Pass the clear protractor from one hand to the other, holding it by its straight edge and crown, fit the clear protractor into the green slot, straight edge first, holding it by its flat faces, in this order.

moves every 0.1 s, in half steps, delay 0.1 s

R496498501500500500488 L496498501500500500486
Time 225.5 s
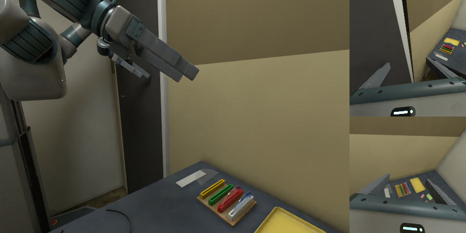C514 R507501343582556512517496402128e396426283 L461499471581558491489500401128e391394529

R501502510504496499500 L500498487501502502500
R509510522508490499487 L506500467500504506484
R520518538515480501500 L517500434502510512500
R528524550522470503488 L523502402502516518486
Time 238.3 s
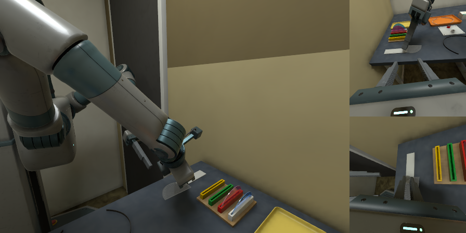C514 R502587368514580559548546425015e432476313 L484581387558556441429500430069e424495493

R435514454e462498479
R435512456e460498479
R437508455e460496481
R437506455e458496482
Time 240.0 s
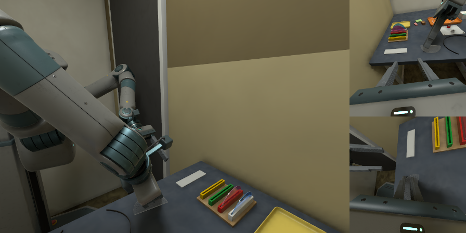C514 R483587352511583555549543424016e416470309 L484581386558556441428500430069e424495493

R478494452455482504500e507456554
R477502447453480503500e510462551 L496498501
R478506444451480503500e511466549
R477506442451478503500e514468550
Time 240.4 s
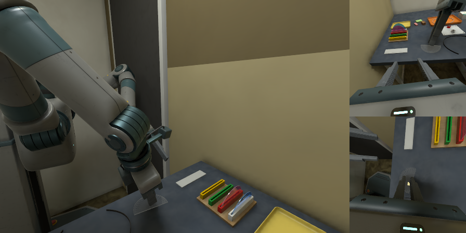C514 R480587344505594534556526421016e416464318 L484581387558556441429500430069e424495494

R479506442451478503500e516472551
R479508442451480503500e518478544
R480512445453480503500e521486533 L498498501
R485518461465486503500e521498512
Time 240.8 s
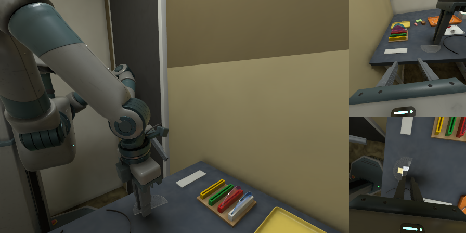C514 R477589336501600509564507424016e418460324 L484581387558556441429500430069e423495493

R490520476e520510498
R494518489e515516487
R497514497e508516480
R495508504e504514480
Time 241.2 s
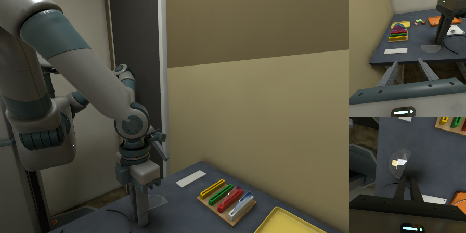C514 R476592332500600501567501426016e419461324 L484581386558556441429500430069e424495493

R492504509499502498500e501512483
R486504515500504500500e498508486
R480504523500506500500e497506490
R472504536503508501500e495504491
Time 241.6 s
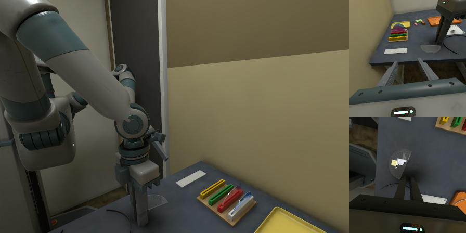C514 R476592333500600499566499425015e418461322 L484581386558556441429500430069e424495493

R467504548503510501500e495504491
R467504555503512501500e498508488
R470504558502512499500e503510489
R477504560502512499500e506512487 L498498501
